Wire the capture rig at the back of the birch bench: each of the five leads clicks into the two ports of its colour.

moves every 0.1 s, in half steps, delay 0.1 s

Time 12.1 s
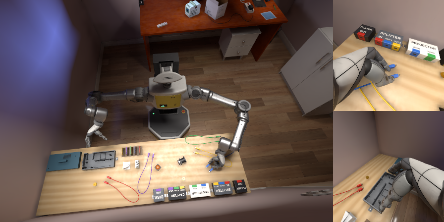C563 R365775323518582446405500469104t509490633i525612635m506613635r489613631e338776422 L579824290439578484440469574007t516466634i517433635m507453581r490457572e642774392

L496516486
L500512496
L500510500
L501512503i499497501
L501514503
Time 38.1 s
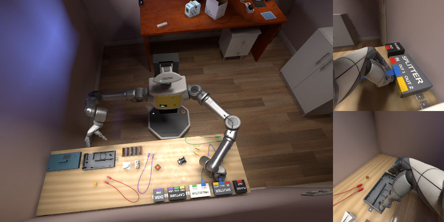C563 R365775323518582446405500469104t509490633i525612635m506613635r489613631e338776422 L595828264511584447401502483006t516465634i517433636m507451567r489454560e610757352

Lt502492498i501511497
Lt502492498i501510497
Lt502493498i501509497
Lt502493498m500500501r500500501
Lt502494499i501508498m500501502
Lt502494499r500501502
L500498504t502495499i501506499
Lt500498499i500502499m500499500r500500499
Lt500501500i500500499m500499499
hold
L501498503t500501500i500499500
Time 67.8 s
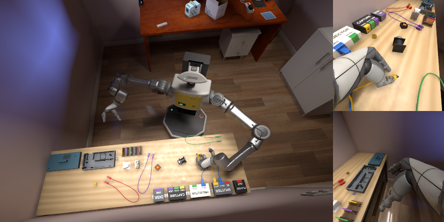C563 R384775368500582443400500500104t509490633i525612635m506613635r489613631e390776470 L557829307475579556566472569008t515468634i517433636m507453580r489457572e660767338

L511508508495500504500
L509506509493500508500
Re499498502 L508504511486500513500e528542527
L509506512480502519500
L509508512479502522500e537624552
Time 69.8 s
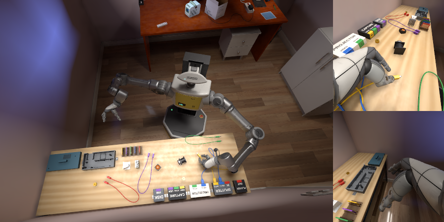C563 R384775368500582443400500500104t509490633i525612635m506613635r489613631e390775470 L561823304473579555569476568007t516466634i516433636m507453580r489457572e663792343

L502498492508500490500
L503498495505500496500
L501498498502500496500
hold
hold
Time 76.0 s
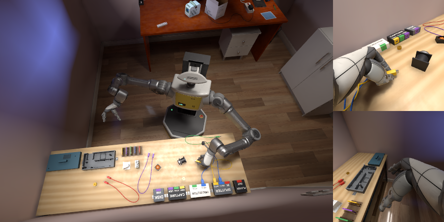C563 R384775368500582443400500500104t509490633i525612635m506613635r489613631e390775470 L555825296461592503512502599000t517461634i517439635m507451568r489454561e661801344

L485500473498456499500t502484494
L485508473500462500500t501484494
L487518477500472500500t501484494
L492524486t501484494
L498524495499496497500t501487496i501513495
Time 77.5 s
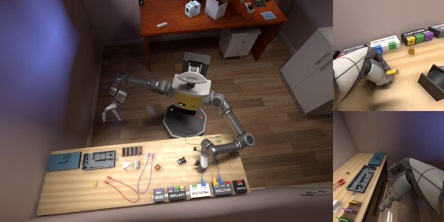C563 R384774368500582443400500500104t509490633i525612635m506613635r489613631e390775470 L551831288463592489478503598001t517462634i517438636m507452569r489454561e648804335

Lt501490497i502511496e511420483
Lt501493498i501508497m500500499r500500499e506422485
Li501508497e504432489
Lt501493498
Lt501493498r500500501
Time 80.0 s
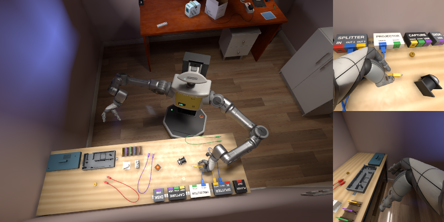C563 R384775368500582443400500500104t509490633i525612635m506613635r489613631e390776470 L557823289439578515482468593007t516466634i516432635m507453577r489457571e663779341

Lm500500502
Lm500500502
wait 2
L491502495498508499500
L482504488496518498500
L476508485496526500500
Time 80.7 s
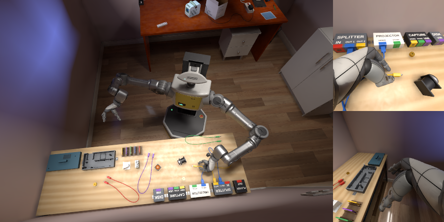C563 R384774368500582443400500500104t509490633i525612635m506613635r489613631e390775470 L557823289439577517484467593007t516466634i516432635m507453580r489457571e663780341

L475510484496530500500
L478514486497522501500
L482518490497512501500
L493520496
L499518502500500500500
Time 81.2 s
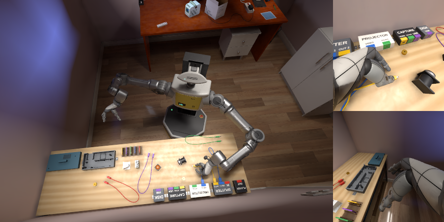C563 R384775368500582443400500500104t509490633i525612635m506613635r489613631e390775470 L550826285444578527504470595007t516466634i516432635m507453580r489457571e657785337

L502510508
L503504515
L503504520
L503506520
L502508517
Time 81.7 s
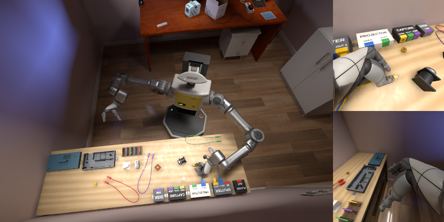C563 R384775368500582443400500500104t509490633i525612635m506613635r489613631e390775470 L550829287444578527504470595007t516466634i516432635m507453580r489457571e658786337

L502508513
L502508513493500501500t500497500
L502506513486500501500
L502502513479500500500t500495499i500502500
L502504513472500501500t501493498i501505499m500500497r500499497
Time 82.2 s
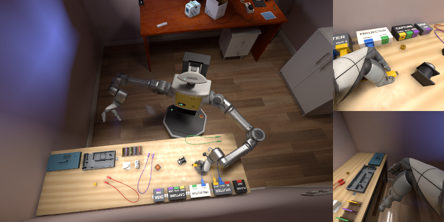C563 R384775368500582443400500500104t509490633i525612635m506613635r489613631e390775470 L550831291444579523504475597009t515468635i516432635m507453580r489457571e660786339

L501504514470500501500t501493498i501506499r500500497
L501504514470500501500m500500496r500500497
L501502510481500501500t500495499m500500497r500500497
L500500504493500501500t500495499m500500497r500500497
Lt500496499i500505499m500500497r500499498
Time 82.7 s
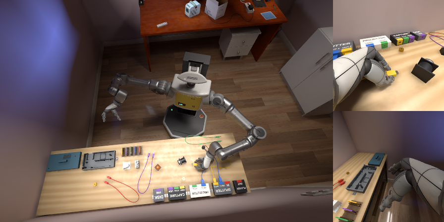C563 R384775368500582443400500500104t509490633i525612635m506613635r489613631e390775470 L551831292443582504504498600007t516466634i517432636m507453576r489457568e664787343

Lt500497499i500504499
L502500501i500503499m499500500r500499500
Lt500498500m500500502r500500501
Lt500496500i500505499m500500503r500500502
Lt501489497i502512496m500500501
Lt502481494i504521493m500500498r500500499
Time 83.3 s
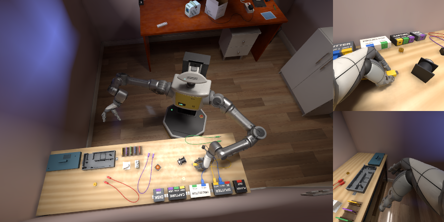C563 R384775368500582443400500500104t509490633i525612635m506613635r489613631e390775470 L551831293443582503504499600007t516466635i516432636m507453575r489456567e664787343

Lt503475491i505525490m500500497r500500497
Lt503475490m500500497
L502496501t503474490i502524490m500500497r500499497
L500488500t503474490m500500497r500499497
L497472496t502482494i498517493m500500497
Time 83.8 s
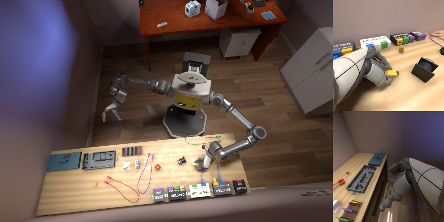C563 R384775368500582443400500500104t509490633i525612635m506613635r489613631e390775470 L551831293443582503504499600005t516465634i521434635m507453571r489455563e664787343

L496462495500496500500t502488497i498510497m500499497r500499498
L491464488500482500500
L483470481500468500500
L474476477500456500500t503486496i502512496
L470480476498448499500t503484495i503515495
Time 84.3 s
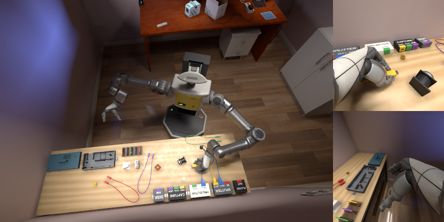C563 R384775368500582443400500500104t509490633i525612635m506613635r489613631e390775470 L548823289443582494488498599007t516466635i517433635m507452568r489454560e660785339

L467482477498444499500t503482494i503518494
L465484481498442499500t503479493i503520493
L466486483500442500500t503477491i503522491e389502441
L466490483500442500500t504474490i504524490e387476445
L466492483498444499500t504474490e386462451
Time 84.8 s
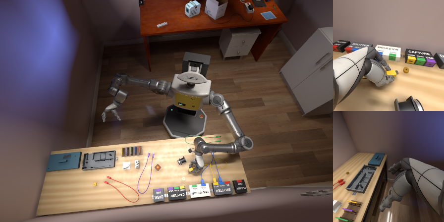C563 R384775368500582443400500500104t509490633i525612635m506613635r489613631e390775470 L539819282453582467441498581006t516465634i517434635m507452568r489454560e636789324

L465492485499444497500t503475490e384454457
L466494483501444498500t503475490e381454467
L464498482501444498500t503475490e379438475
Re498500499 L463500480498444499500t503475491e379420484
L464500478498444499500t503475491e376422493
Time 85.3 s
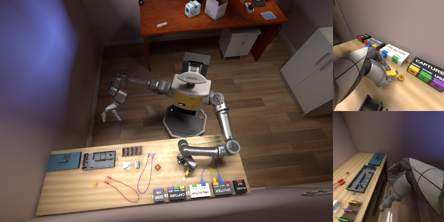C563 R384775368500582443400500500104t509490633i525612635m506613635r489613631e390775470 L530819276476582448409499541006t516465634i517434635m507452568r489454560e606777314

L462500477500444500500t503475491e375440504
L462506474502446501500t503475491e377464512
L465510472500452500500t503475491e392488518
L472516471500462500500t503475491e407502520
L481524472500480500500t503475491e436504517
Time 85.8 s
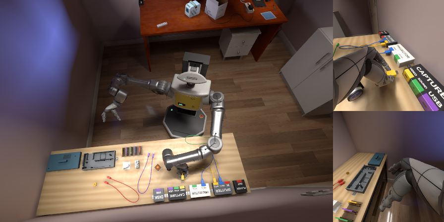C563 R384775368500582443400500500104t509490633i525612635m506613635r489613631e390775470 L521821268503582443400500493006t516465634i517434635m507452568r489454560e575763315

L491528475499494502500t503474491e460506510
L498522483t503474491e477504505
L501514489t503474490e486500504
Lt503478492i504521492
Lt502486496i502514496
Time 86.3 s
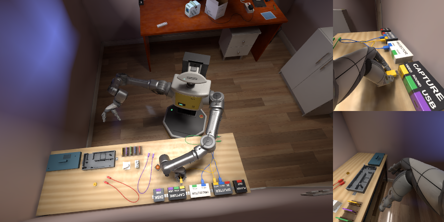C563 R384775368500582443400500500104t509490633i525612635m506613635r489613631e390775470 L519827263507582443401499487006t516465634i517434635m507452568r489454560e565763318

Lt502489497i502511497
hold
hold
L500502496500498488500e464504512
L498504487500496479500
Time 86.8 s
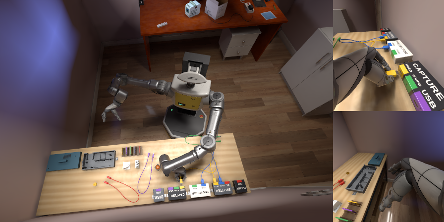C563 R384775368500582443400500500104t509490633i525612635m506613635r489613631e390775470 L519827263507582443401500488007t516466634i517433635m507452568r489454560e565763318

L497502485t502487496i501512496e448502519
L502500488500498496500e474496513
L507498492t503485495i502515495e484500505
L506500497t502489497i502511497e489500503
L506504497t502486496i502513496
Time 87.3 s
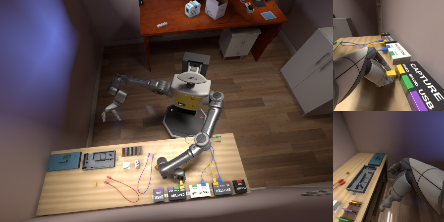C563 R384774368500582443400500500104t509490633i525612635m506613635r489613631e390775470 L519828260515581443401509485007t516466634i517433635m507452568r489454560e556763321

L506504497t502484495i502515495
L506500494t503481494i503518493
L504496489t503479493i503520493
Lt503477492i504522492
Lt503476492i504523491
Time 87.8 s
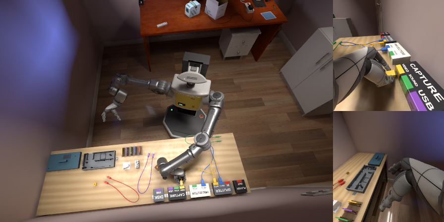C563 R384775368500582443400500500104t509490633i525612635m506613635r489613631e390775470 L519828259516581443401509485006t516465634i517433635m507452568r489454560e556763321

Lt503477492
Lt503477492i504524490
Lt503478492
Lt503477492i504524491
L502500496t503477492
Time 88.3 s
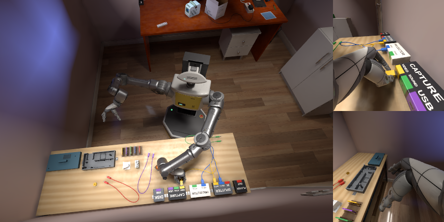C563 R384775368500582443400500500104t509490633i525612635m506613635r489613631e390775470 L519828259515581444401509486006t516464634i517433635m507452568r489454560e556763321

L502500505t503477492
L501500514t503478492e496492503
L500498521t503477492e496490503
L499496522t502484495i503517494e496492503
L501496514500500500500t501490497i502511496e494494503
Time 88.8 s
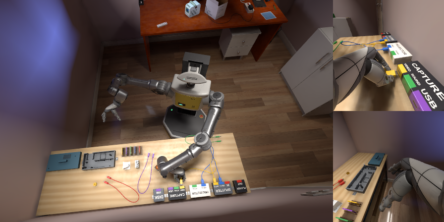C563 R384775368500582443400500500104t509490633i525612635m506613635r489613631e390775470 L519828262515581443401509486006t516465634i517433635m507452568r489454560e556761321

Lt501490497e494498503
Li502511497
hold
hold
hold
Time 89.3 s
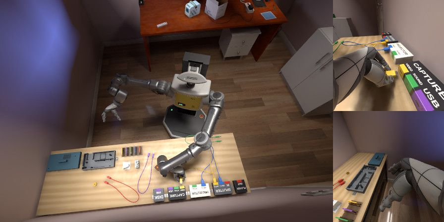C563 R384775368500582443400500500104t509490633i525612635m506613635r489613631e390775470 L519828263515581443401509486007t516466634i517433635m507452568r489454560e556760322

L501494494505492507500
L500490484508484514500
L501490482505488512500
L503496486t502487496i502514495
L505500491t502489497i501512496
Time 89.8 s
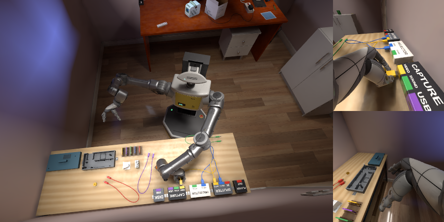C563 R384775368500582443400500500104t509490633i525612635m506613635r489613631e390775470 L518827260514584448402503478007t516466634i517433635m507452568r489454560e555761322

L506502497
L508504498t502486496i502513496
L508506498t502483495i502515495
L508506498t503481494i503517494
L508504498t503479493i504520493
